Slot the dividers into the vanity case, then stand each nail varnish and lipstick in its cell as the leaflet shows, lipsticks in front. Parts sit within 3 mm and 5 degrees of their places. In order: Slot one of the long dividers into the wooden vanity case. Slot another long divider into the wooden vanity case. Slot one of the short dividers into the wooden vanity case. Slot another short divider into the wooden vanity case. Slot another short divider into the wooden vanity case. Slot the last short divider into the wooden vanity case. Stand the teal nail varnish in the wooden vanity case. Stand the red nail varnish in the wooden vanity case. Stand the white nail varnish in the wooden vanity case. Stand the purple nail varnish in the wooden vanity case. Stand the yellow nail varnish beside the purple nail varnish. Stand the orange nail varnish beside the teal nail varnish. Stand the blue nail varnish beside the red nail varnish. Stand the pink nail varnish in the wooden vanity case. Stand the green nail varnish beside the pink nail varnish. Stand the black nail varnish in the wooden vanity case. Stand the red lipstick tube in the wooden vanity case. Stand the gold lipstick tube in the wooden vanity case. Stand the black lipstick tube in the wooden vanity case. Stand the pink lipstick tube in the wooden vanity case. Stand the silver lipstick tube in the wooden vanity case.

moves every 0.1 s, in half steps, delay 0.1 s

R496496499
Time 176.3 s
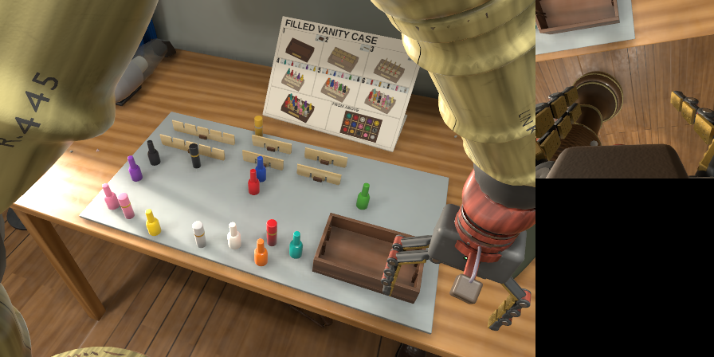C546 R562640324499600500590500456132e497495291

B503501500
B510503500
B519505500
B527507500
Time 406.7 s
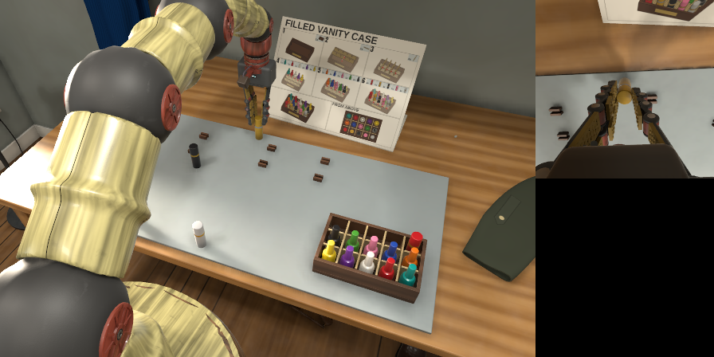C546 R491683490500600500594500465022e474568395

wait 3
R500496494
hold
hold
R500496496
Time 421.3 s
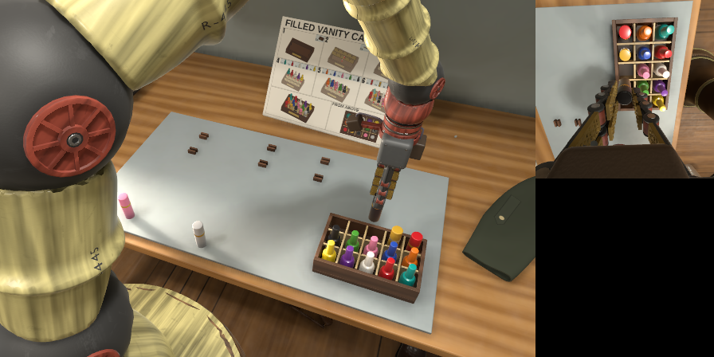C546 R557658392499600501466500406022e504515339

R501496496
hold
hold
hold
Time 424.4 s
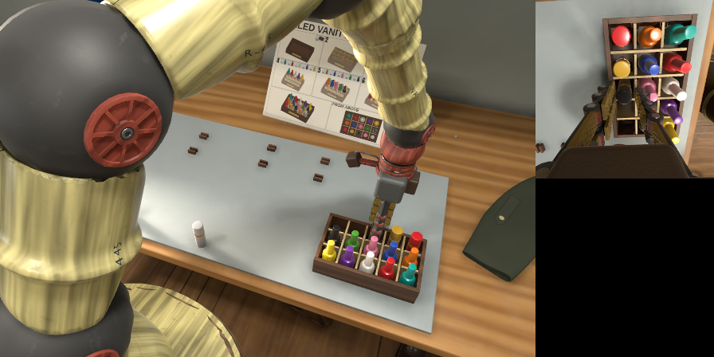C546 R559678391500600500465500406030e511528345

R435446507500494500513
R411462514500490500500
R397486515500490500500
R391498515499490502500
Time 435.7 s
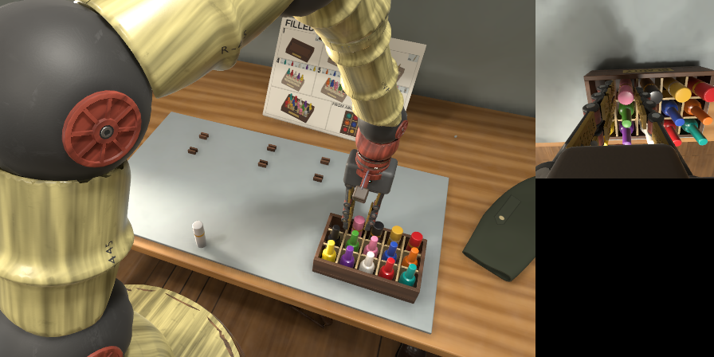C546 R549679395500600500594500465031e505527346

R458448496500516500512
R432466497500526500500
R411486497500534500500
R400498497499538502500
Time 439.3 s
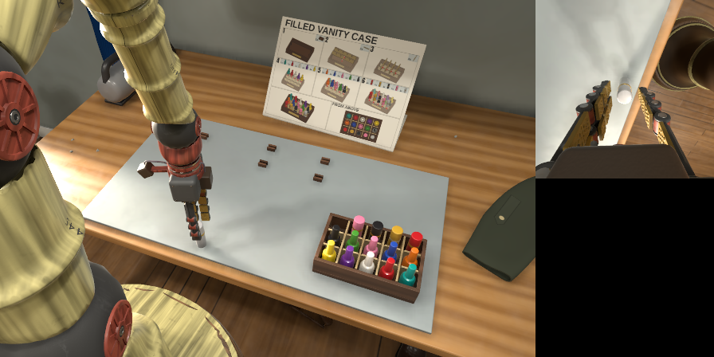C546 R460682393500600500499500400041e457517350

R500498496500500500461
hold
R501498498
hold
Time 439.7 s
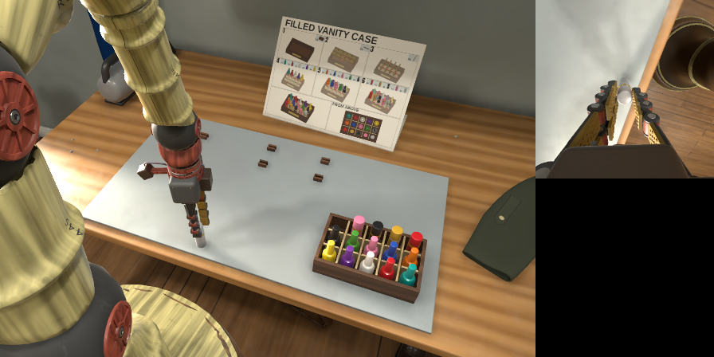C546 R459683392500600500499500400022e457517351

hold
R503476499
R504450500
R518420498
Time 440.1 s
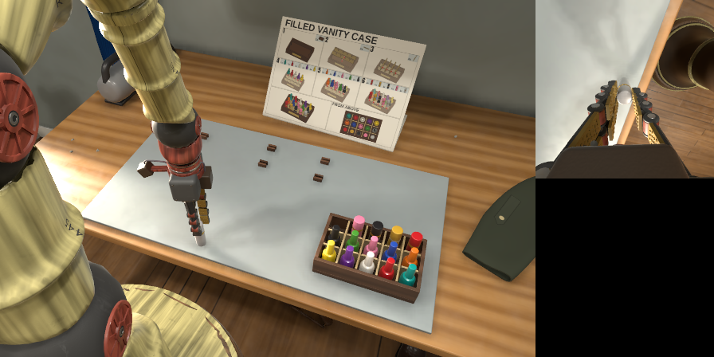C546 R460680393500600500499500400022e457516350

R533404498
R560410500500506500500
R585430503498510499500
R604458509498514499500
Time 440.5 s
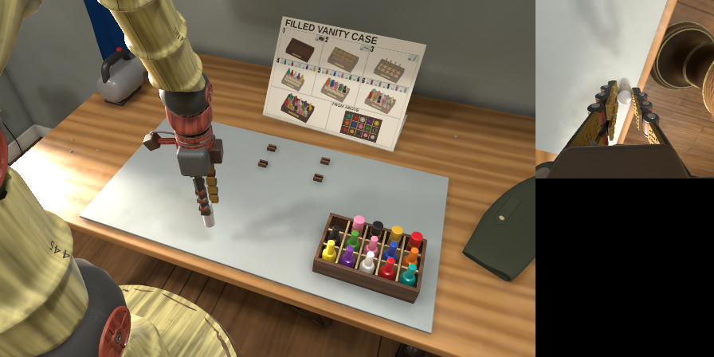C546 R469662393499600501496501400022e460505338

R612478510499518497500
R616492507499518497500
R616496505499516497500
R615498502499514497500
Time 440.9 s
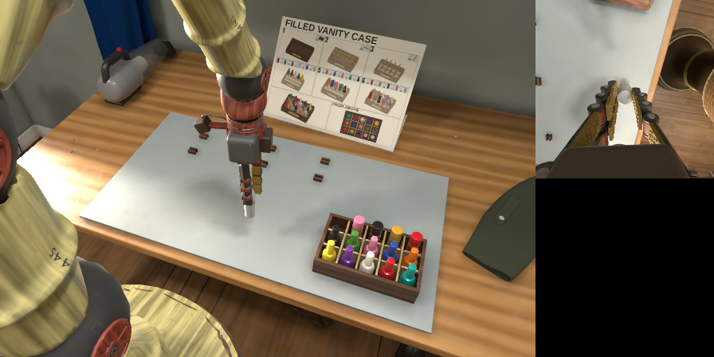C546 R492658395499600500485500401022e470504336

R614498504499514497500
R616496505501514498500
R618498506501514498500
R616498505501514496500
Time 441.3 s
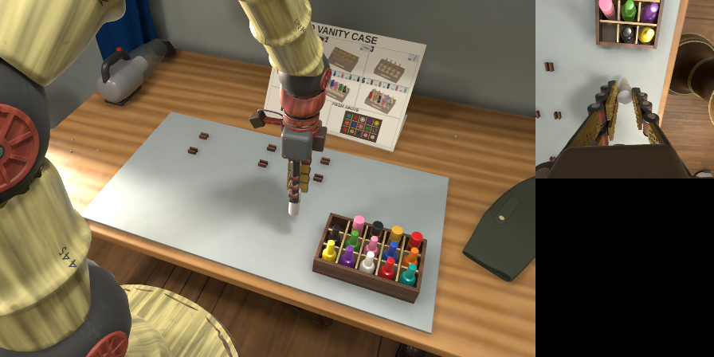C546 R516658397499600500474500403022e481507339

R607498506500514496500
R585498503499510497500
R558500501499508497500
R530498501501504498500
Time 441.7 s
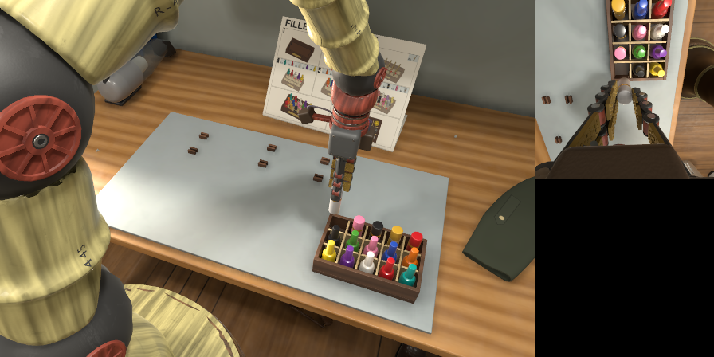C546 R537658398499600500466499406022e492512341

hold
hold
hold
hold
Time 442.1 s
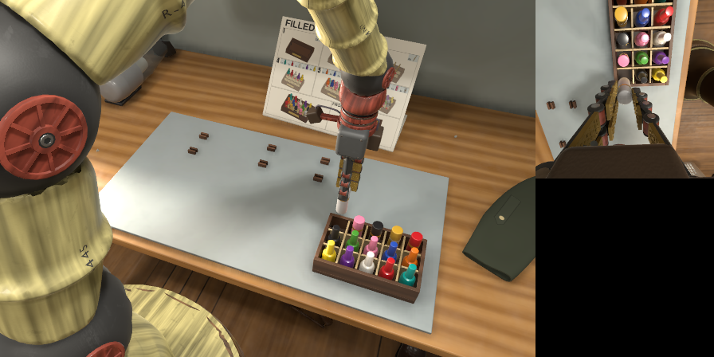C546 R539658398500600500465500406022e494513341

hold
hold
R498498499
hold
Re498510499
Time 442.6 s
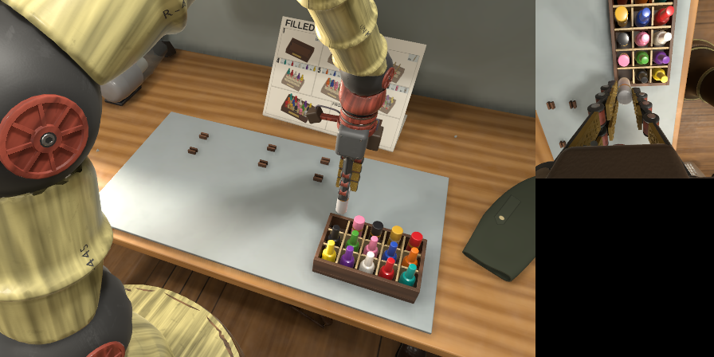C546 R539658398500600500465500406022e494513341

R499496497
hold
R500504496
R500518494
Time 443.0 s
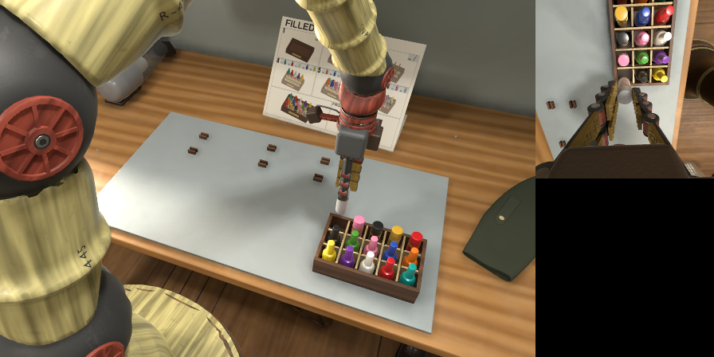C546 R539658398500600500465500406022e494513341

R500536494
R499552497
R499564497
R498566499
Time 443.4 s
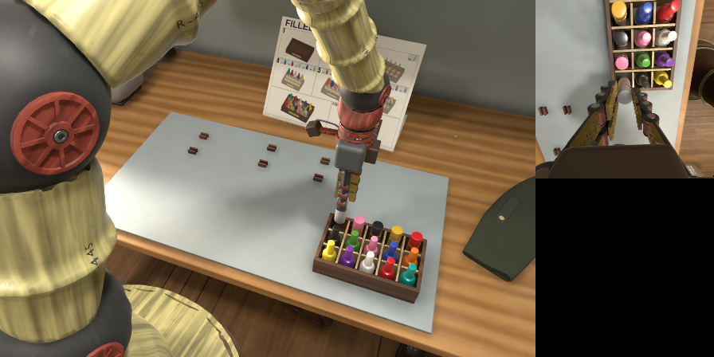C546 R539666398500600500465500406022e496517344

R499556497
R499538497
R499520497
R499510497
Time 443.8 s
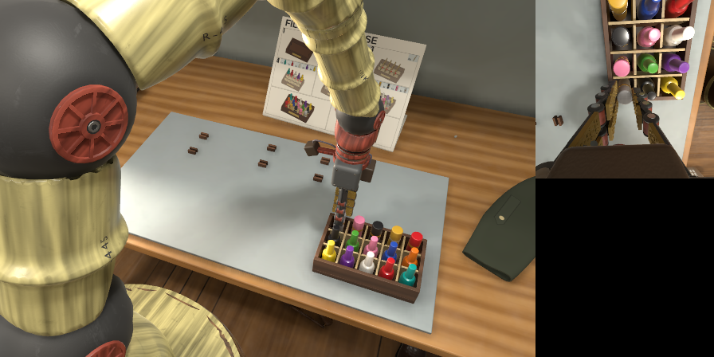C546 R539679398500600500465500406022e500525348

R499502497500500500510
R499502497500500500508
hold
hold
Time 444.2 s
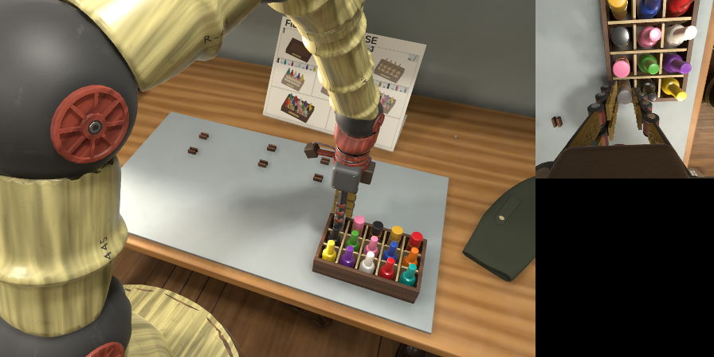C546 R539680398500600500465500406022e501526349

hold
hold
hold
hold
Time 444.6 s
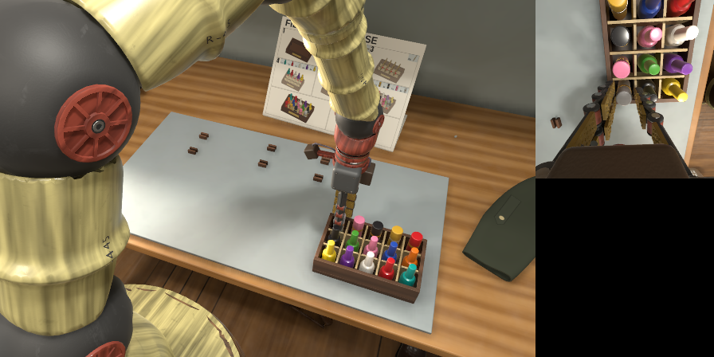C546 R539680398500600500465500406030e501526349

hold
hold
R498480499
R498460499500500500540
R501434496
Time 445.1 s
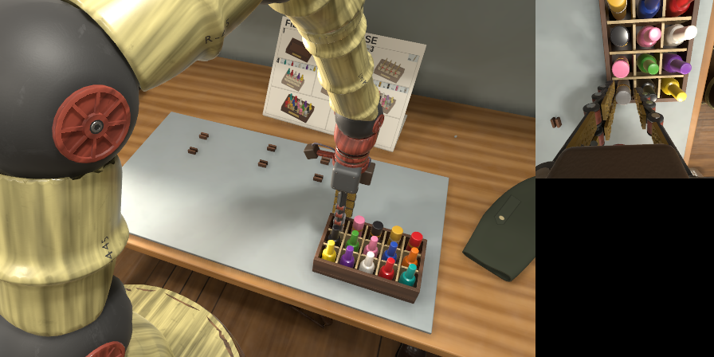C546 R539679398500600500465500406030e500525349

R506418491
R515408484
R521410474
R530414469
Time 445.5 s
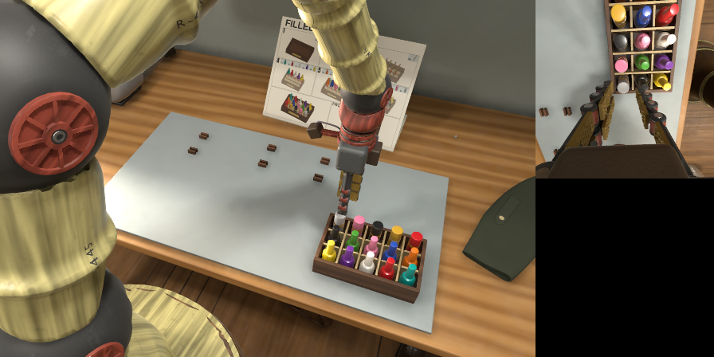C546 R540666397500600500465500406035e496516342

R530422469
R523440475
R516460482
R506480490
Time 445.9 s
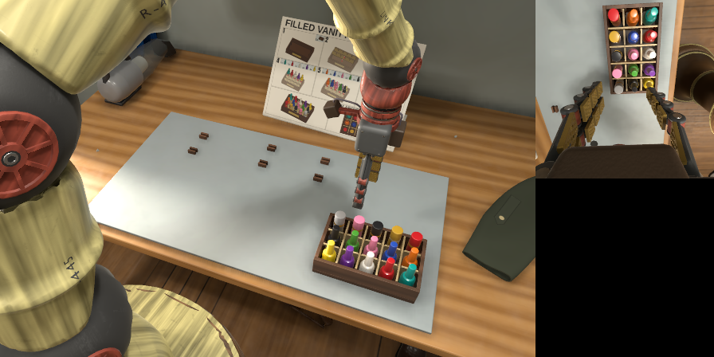C546 R546648390500600501465501406070e494507333

hold
hold
hold
hold
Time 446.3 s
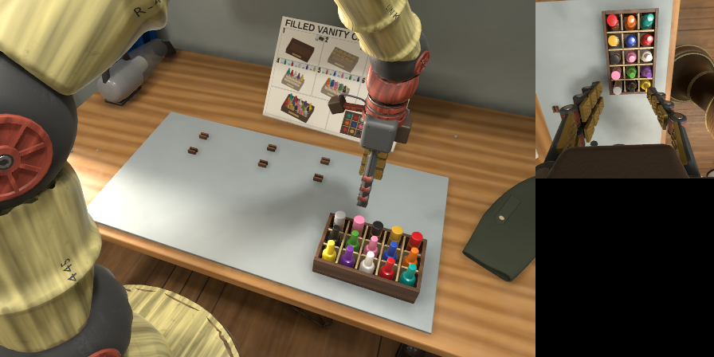C546 R547646389500600500465500406070e494506332

hold
hold
hold
hold
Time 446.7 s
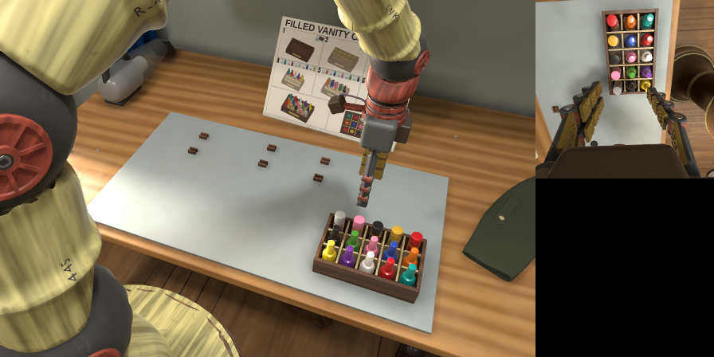C546 R547646389500600500465500406070e493506332

hold
hold
hold
hold
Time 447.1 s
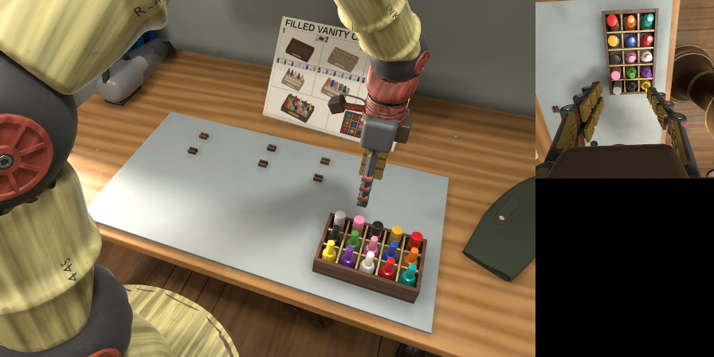C546 R547646389500600500465500406070e493506332

done
